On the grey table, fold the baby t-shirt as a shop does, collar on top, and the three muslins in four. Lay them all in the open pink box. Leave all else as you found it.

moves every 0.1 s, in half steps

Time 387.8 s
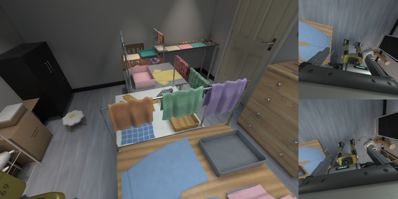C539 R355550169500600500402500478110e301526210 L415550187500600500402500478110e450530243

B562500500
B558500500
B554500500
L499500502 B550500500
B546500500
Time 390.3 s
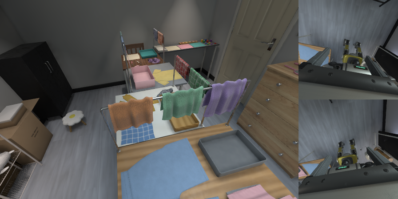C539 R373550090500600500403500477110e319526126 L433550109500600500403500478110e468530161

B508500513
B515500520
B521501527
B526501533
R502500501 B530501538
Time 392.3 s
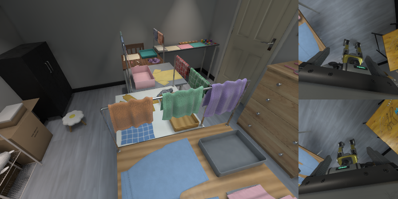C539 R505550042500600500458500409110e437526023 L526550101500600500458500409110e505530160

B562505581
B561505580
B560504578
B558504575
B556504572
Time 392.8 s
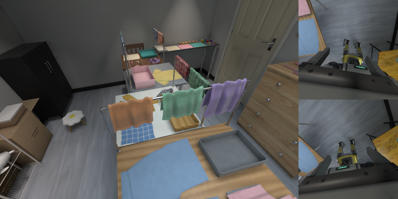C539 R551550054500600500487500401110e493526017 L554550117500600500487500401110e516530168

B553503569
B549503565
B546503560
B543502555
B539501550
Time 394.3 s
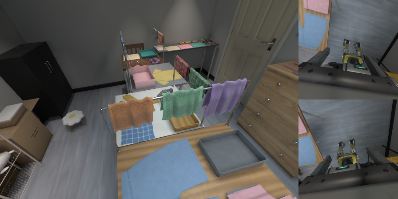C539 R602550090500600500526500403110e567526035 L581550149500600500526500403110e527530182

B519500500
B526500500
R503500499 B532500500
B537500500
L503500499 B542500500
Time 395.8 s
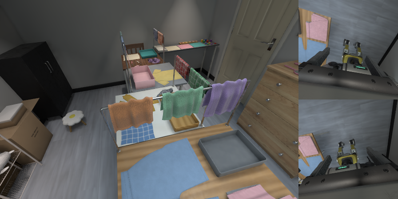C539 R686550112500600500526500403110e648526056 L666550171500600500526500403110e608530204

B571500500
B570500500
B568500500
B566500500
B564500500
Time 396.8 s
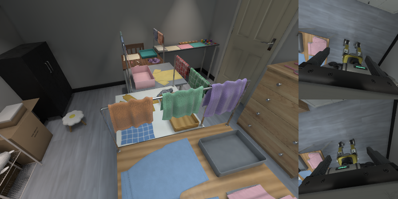C539 R752550130500600500526500403110e715526074 L731550189500600500526500403110e675530222

B537500500
B531500500
B524500500
B518500500
B512500500
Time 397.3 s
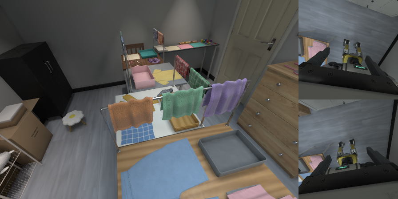C539 R766550133500600500526500403110e730526078 L745550192500600500526500403110e690530226

hold
B503500503
B507500509
B514500518
B521500527
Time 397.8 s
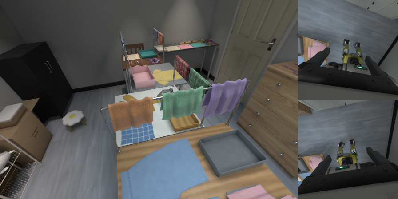C539 R770550138500600500530500404110e736526081 L747550196500600500530500404110e692530227

L503502504 B528501534
R501500503 B534501541
B539502549
B543502555
R501502503 B547503560
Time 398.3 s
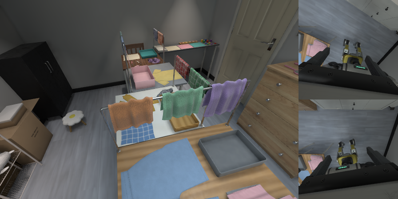C539 R788550161500600500546500411110e763526098 L754550214500600500546500411110e694530234

B551503566
B555503571
B558504574
L499500502 B560505576
B562505579
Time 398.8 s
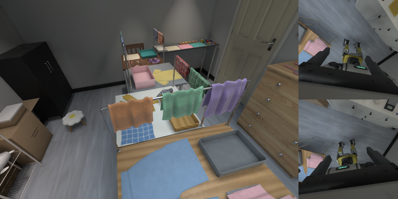C539 R806550203500600500569500428110e799526133 L759550244500600500569500428110e696530246

B563504581
B563504581
B563505580
B562505579
B560505577
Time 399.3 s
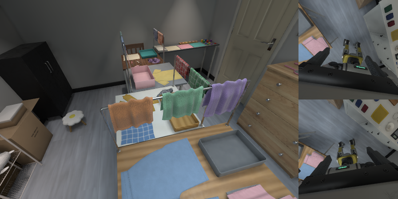C539 R812550253500600500588500453110e826526184 L754550278500600500588500453110e693530260

B558504574
B555503570
B551503566
B547503561
L498500499 B543502555
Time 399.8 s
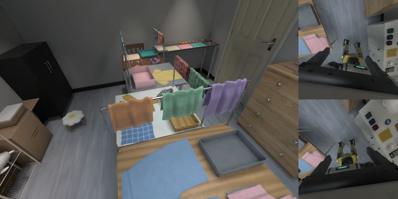C539 R804550293500600500597500477110e836526232 L742550303500600500597500477110e688530270

B538502548
B533501541
B527501534
B521500527
B514500519
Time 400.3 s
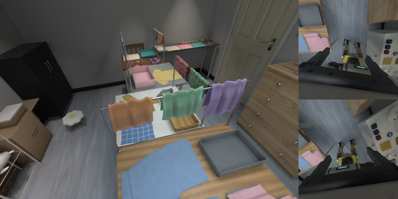C539 R796550314500600500600500490110e836526260 L734550315500600500600500490110e684530276

R502498496 B508500511
L504498497
hold
hold
hold
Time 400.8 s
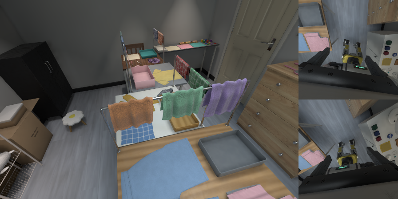C539 R796550315500600500600500492110e836526264 L733550315500600500600500492110e684530276

hold
B502500501
B508500504
B518500510
B530500516
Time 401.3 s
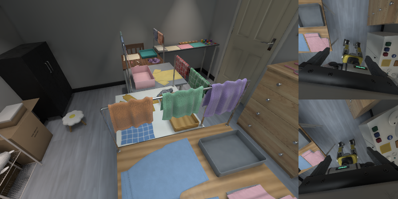C539 R795550320500600500600500494110e836526268 L732550319500600500600500494110e683530279

B540501521
B548501525
B555501528
B560502531
B563502533
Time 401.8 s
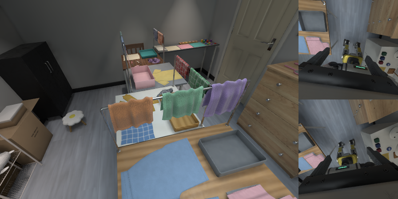C539 R786550353500600500600500504110e833526303 L724550345500600500600500504110e680530298

B565502534
L498500499 B565502534
B563502533
R498500499 B559502531
B553502528
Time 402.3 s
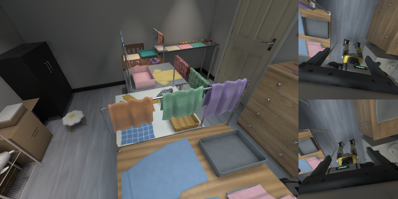C539 R772550390500600500599500517110e825526346 L711550375500600500599500517110e674530322

B545501525
B537501520
B527501515
B517500509
R502498496 B507500503
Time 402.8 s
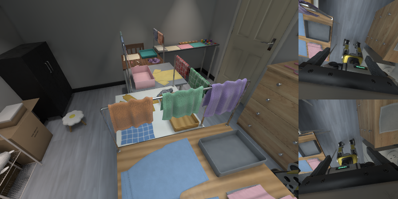C539 R763550406501600500597500523110e818526369 L704550387500600500597500523110e669530334

B503500500
B505500500
B511500500
B516500500
B521500500
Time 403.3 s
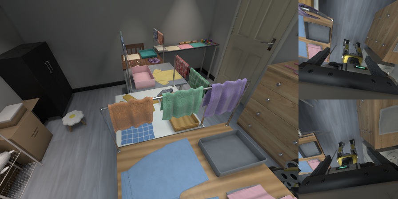C539 R762550411500600500597500523110e817526373 L703550392500600500597500523110e668530338

L502500501 B525500500
B529500500
B533500501
B537500501
B541500500
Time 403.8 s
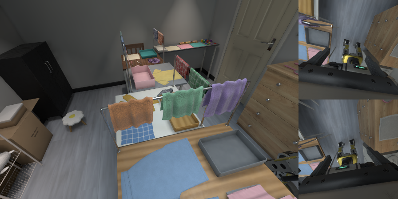C539 R758550428500600500597500523110e813526390 L699550409500600500597500523110e664530355

B545500500
B548500500
B551500500
B555500501
B558500501
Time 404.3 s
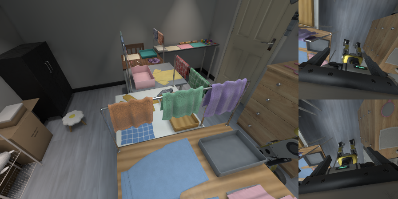C539 R752550456500600500597500523110e806526417 L692550437500600500597500523110e658530382

B560500500
B562500500
B565500501
B567500501
B569500500
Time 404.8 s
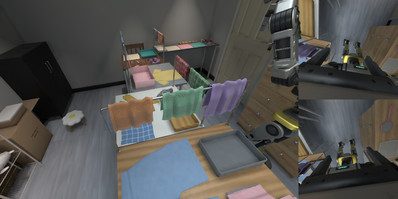C539 R743550491500600500597500523110e798526451 L684550472500600500597500523110e650530416

B570500500
B572500500
B573500501
B573500501
B573500501
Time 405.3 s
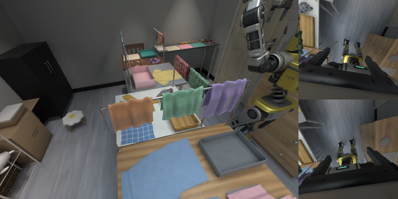C539 R734550531500600500597500523110e789526491 L674550511500600500597500523110e640530455

B574500500
B574500500
B573500500
B572500501
B571500501
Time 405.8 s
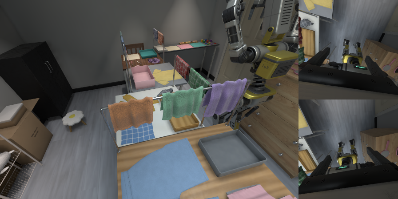C539 R724550570500600500597500523110e779526530 L665550551500600500597500523110e631530494

B570500501
B568500500
B566500500
B564500500
B562500501
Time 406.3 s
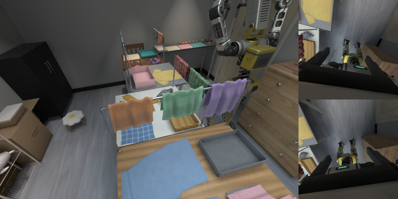C539 R715550606500600500597500524110e770526567 L656550587500600500597500524110e622530531

B560500501
B557500500
B554500500
B550500500
B547500500
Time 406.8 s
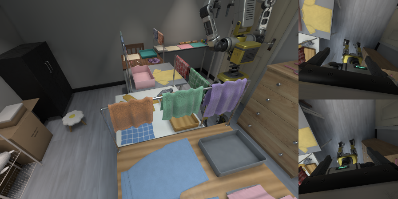C539 R708550636500600500597500524110e763526597 L649550616500600500597500524110e615530561

B544500500
B540500501
B535500501
B531500500
B528500500
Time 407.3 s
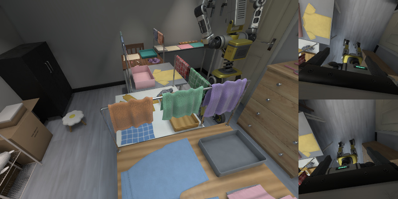C539 R703550656500600500597500524110e758526618 L644550636500600500597500524110e610530582

B524500500
B519500500
B514500500
B509500500
B505500500
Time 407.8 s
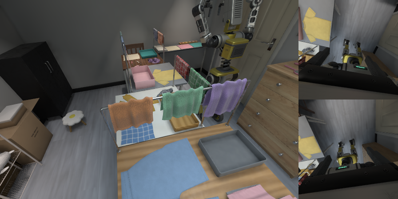C539 R701550664500600500597500524110e756526628 L642550644500600500597500524110e607530591

hold
hold
hold
B503500500
B514500500
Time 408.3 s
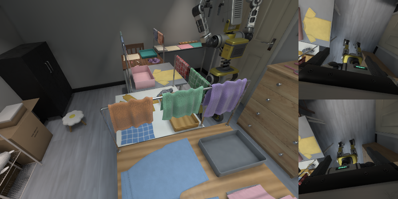C539 R701550664500600500597500524110e755526628 L642550645500600500597500524110e607530592

B528500500
B542500500
B551500499
B556500499
B555500500
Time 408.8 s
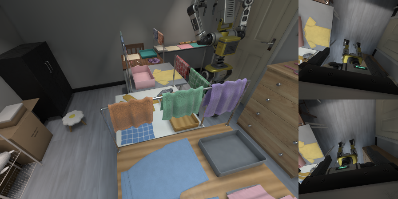C539 R695550690500600500597500524110e750526651 L636550670500600500597500524110e602530614

B549500500
B539500500
B526500500
B511500500
B502500503
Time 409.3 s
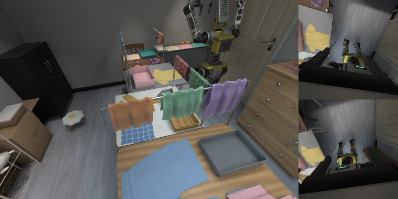C539 R691550705500600499597500524110e746526669 L632550686500600500597500524110e597530633

B500500509
B503500516
B507500522
B509500529
B511500536
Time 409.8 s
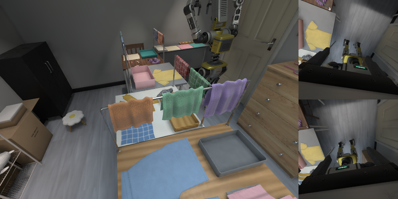C539 R684550708500600500595500532110e741526675 L626550683500600500595500532110e596530628

R498500499 L499500497 B513501542
L498500499 B514501548
B515501553
B517501558
B519501563
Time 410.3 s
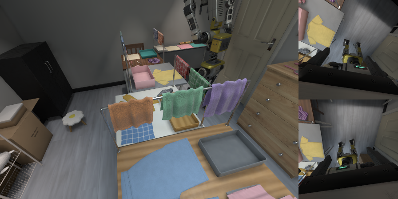C539 R663550713500600500587500550110e727526692 L612550677500600500587500550110e593530618

B520501567
B520501571
B521501574
L499500497 B522502577
R498500499 B523502579
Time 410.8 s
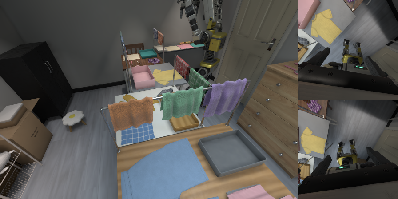C539 R633550714500600500569500573110e701526711 L594550665500600500569500573110e593530603

B523502581
B524502582
B524502582
B524501582
B523501582
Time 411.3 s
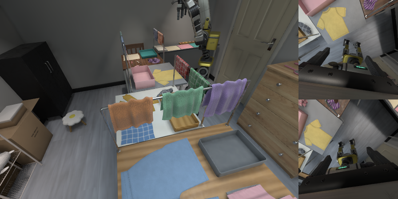C539 R600550704500600500543500590110e666526723 L579550646500600500543500590110e597530587

B523502580
B523502578
B522502576
B521501574
B520501570
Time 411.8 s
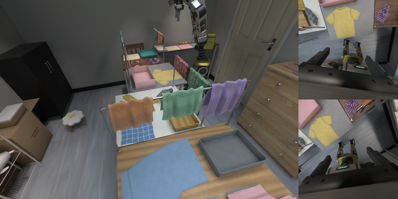C539 R575550687500600500514500599110e631526724 L571550624500600500514500599110e606530573

B519501566
B518501561
B516501557
B515501552
B513501546
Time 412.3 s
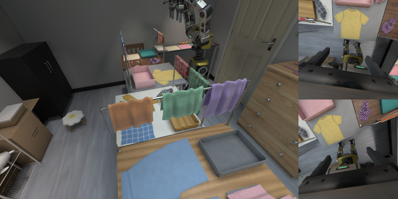C539 R559550669500600500492500600110e605526717 L570550607500600500492500600110e615530565

L499500502 B512500540
R501500503 B510500534
B508500528
B506500521
B504500514
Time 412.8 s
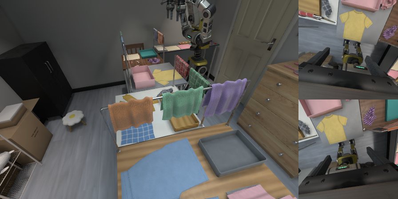C539 R553550659500600500481500598110e592526712 L570550599500600500481500598110e621530562

B502500507
hold
hold
B499500500
B491500501
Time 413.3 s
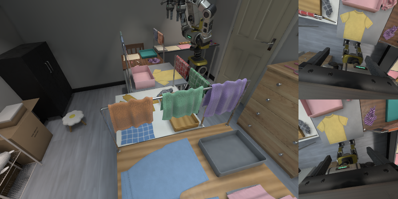C539 R553550658500600500480500598110e591526711 L570550598500600500480500598110e622530562

B476500501
B461500500
B452500500
B451500501
B458500501
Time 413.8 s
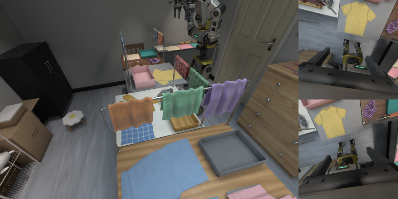C539 R576550663500600500480500598110e611526715 L594550603500600500480500598110e642530566

B471500500
hold
hold
hold
hold
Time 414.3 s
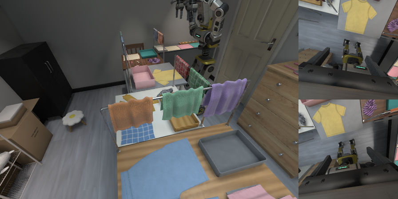C539 R579550664500600500480500598110e618526717 L597551604500600500480500598110e649530567

hold
hold
hold
hold
hold
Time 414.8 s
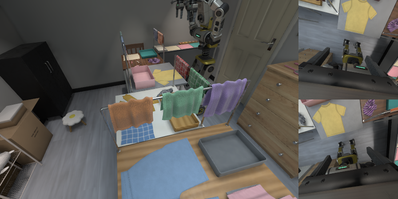C539 R580550664500600500480500598110e618526717 L598550604500600500480500598110e649530567

hold
hold
R499502497
R496508494496504498500
R493518487492506494500
R488526480489510490500e473512509
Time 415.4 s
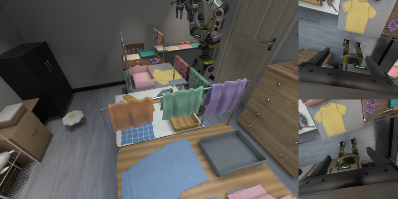C539 R580552662502600497482503598110e617526717 L598550604500600500480500598110e649530567

R487534473488514489500e463516511
R486542466483518485500e460520513
R489546461480522478500e453526517
R491550455479526476500e448532519
R494552450477532470500e444538521
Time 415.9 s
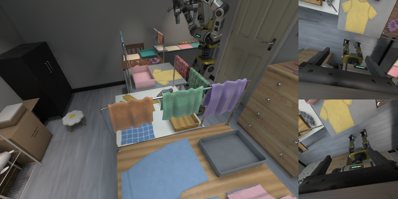C539 R576564652517596480503520598110e605533721 L598550604500600500480500598110e649530567

R498552447476536463500e443544525
R503550445475542456500e442552527
R505544446476546450500e442560531
R507538447478550442500e443568532
R507532450482552435500e447574534
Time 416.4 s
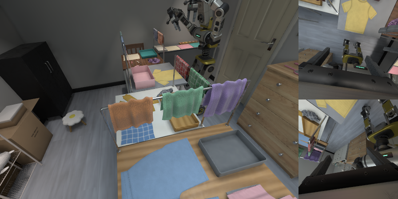C539 R577577637541575448553527580110e589548728 L598550604500600500480500598110e649530567

R505524455485554427500e452580536
R499516462487556419500e460584538
R493512470490556414500e469590540
R484508478494554410500e478592543
R477506488494552405500e487592543
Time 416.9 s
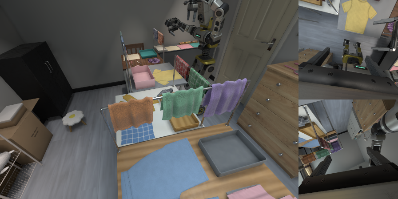C539 R576581627547532418588473540110e579571739 L598550604500600500480500598110e649530567

R469508495496548402500e496590543
R462512505497546400500e506580541
R457516514498542398500e514580543
R453522521497540400500e522574545
R452530527496538402500e528564539
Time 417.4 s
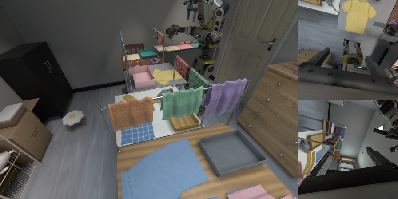C539 R565585629519496402537408511110e581594751 L598550604500600500480500598110e649530567

R452536532494534405500e533560541
R457542536493532411500e533552532
R462546539493530416500e537542534
R467550539492528422500
R471548539491528428500
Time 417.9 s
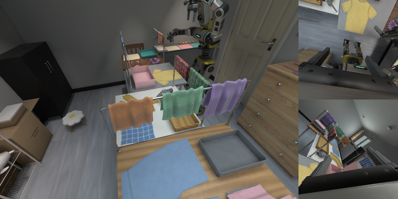C539 R554597640481491402459411517110e590607760 L598550604500600500480500598110e649530567

R478548538492526436500
R484546537492522445500
R488542532492520453500e527512518
R493536528493518461500e523506516
R495528522494514468500e519506512
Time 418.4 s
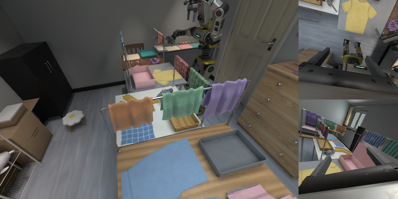C539 R550609649458500409425443535110e599612766 L598550604500600500480500598110e649530567

R495522518497510476500
R496514512499506484500
R499508506500504491500
hold
hold
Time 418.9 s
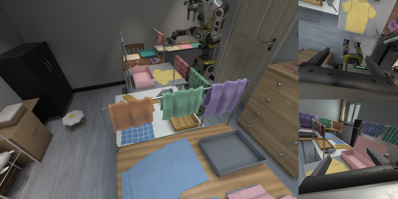C539 R549613652453505412421454540110e601611768 L598550604500600500480500598110e649530567

hold
R498500499
R493498496498502499500
R481496493496506496500
R470492489494510495500
R460488486491512491500
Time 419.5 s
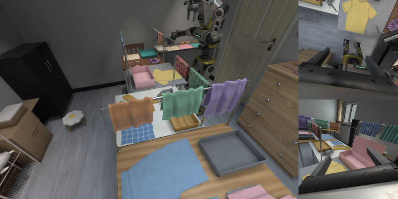C539 R544611650448503415422459546110e598614765 L598550604500600500480500598110e649530567

R450486484490516488500
R440482481487520487500
R436480476484522483500
R432482475482524478500
R431482472480526474500
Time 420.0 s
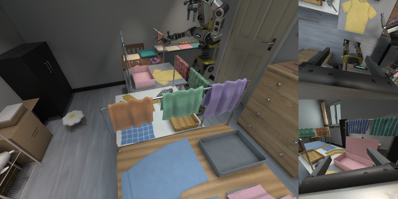C539 R527607644432502426427480566110e588621753 L598550604500600500480500598110e649530567

R435484469477528470500
R438488467476528468500
R445494463473528464500
R453500460473526460500
R464508457475526456500
